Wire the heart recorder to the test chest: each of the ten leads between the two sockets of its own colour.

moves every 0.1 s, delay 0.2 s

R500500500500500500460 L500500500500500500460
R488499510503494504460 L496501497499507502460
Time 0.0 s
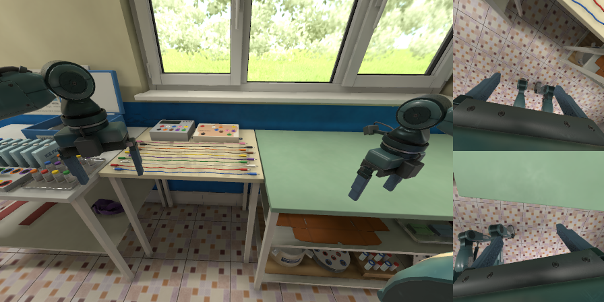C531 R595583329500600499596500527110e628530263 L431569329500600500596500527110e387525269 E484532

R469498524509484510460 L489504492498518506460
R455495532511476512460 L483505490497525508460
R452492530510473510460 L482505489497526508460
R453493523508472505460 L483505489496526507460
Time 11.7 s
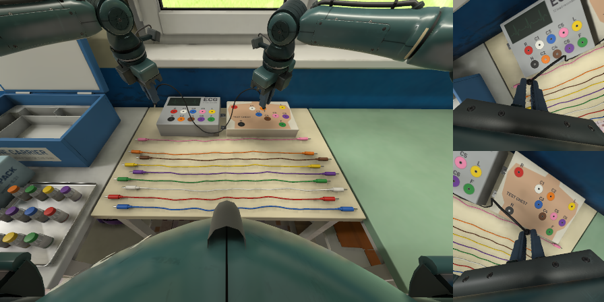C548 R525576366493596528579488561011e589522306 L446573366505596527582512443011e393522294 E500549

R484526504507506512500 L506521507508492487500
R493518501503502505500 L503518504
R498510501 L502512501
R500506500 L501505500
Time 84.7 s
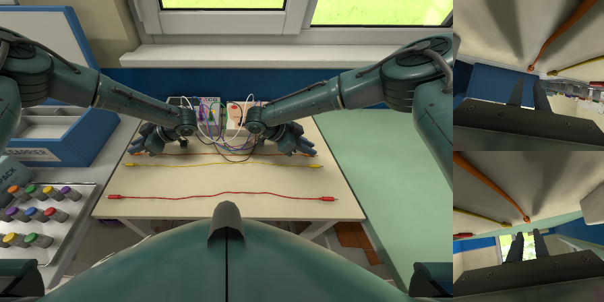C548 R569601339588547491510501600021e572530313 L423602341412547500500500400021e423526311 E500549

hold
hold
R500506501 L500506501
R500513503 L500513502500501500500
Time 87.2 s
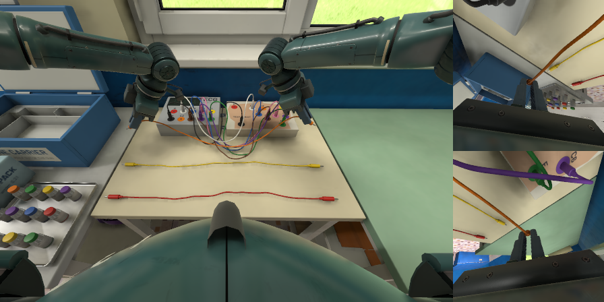C548 R560578356556583492541481589011e580516307 L432579350444583498534521408010e409513302 E500549

R474486542516512521500 L531480524514487478500e499496498
R474488542516512522500 L531483524514487478500
R474488542516513522500 L531484524514486477500
R475490541516513521500 L531487523514486477500
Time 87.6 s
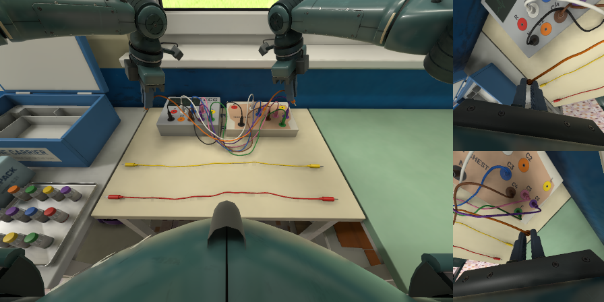C548 R549572373527596505564479574011e577517309 L445570360472596508559524423010e408511301 E500549

R475495539516513521500 L529493522514487478500
R479511534516513522500 L524509518514487478500
R485529527516513522500e523519498 L516527513514486478500e476519492
R494543515515512520500e537522493 L506539506513487478500e469524487
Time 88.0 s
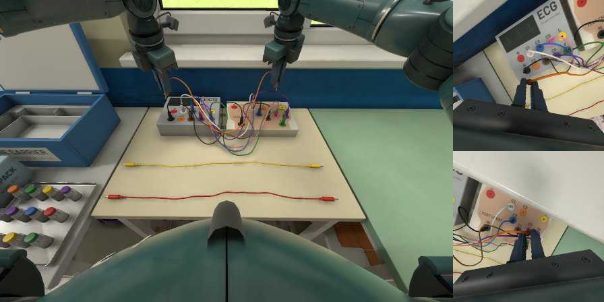C548 R539570390499597525582487555011e575521310 L457568369501597526579515441010e404514300 E500549

R499546504513510518500e540524490 L500541501512488480500e469525485
R500537499508506511500 L499533498508493488500
R500524498 L500523499
R499512499 L500512500
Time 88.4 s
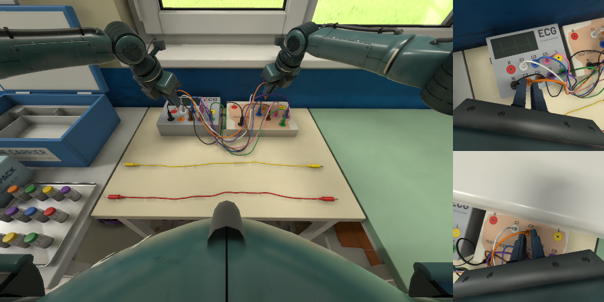C548 R537587393481588543591500541011e589530307 L458583370520588543590500456010e393524295 E500549

R500506499500500500500
R500502500 L500501500
R500501500 L500501500
hold
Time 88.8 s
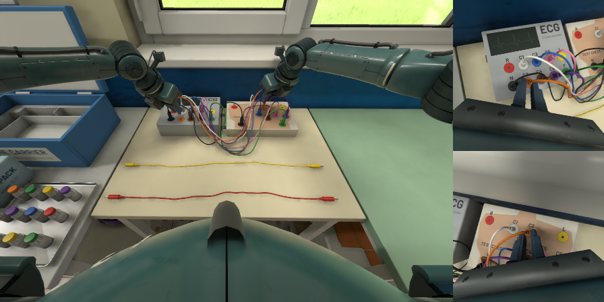C548 R537590393480588544591500541011e589532307 L458586370521588543590500456010e393525295 E500549

hold
hold
R500503499 L501502499
R499505499 L501504498
R500506499 L501505498
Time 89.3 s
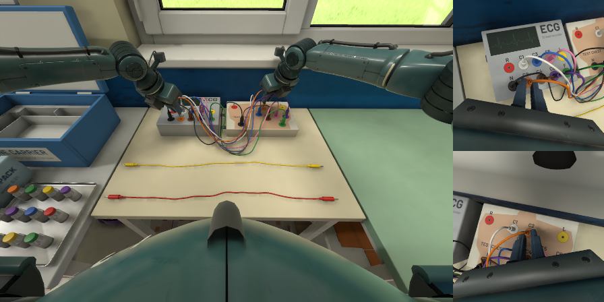C548 R537591393480588544591500541011e589532307 L459587370521588543590500456010e393525295 E500549

R500506500 L500506500
R500508500 L500508500
R500509500 L500508500
L500506500
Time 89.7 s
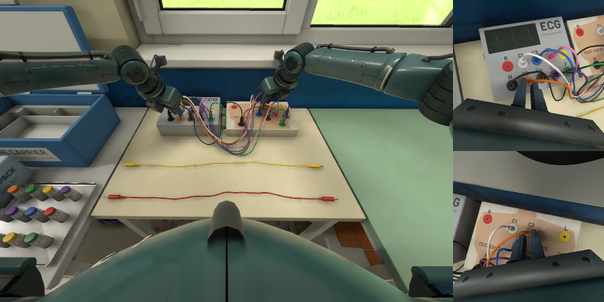C548 R537593393480588544591500541011e589533308 L459589370520588543590501456010e393526296 E500549

hold
R500505500
hold
hold
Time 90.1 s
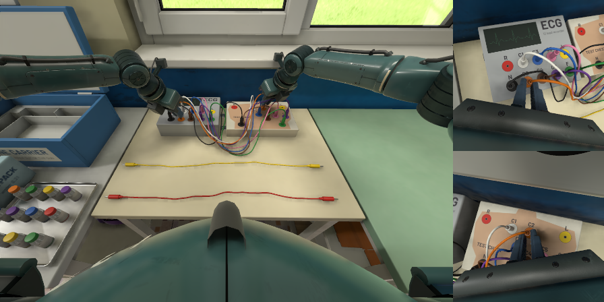C548 R537594393480587544591500541011e589534308 L459590370521588544590501456010e393527296 E500549

R500510500 L500508500498500500500
R500515500498500501500 L500513500
R500521500 L500519499
R500525499 L500524499498500500500
R500525498 L500523499
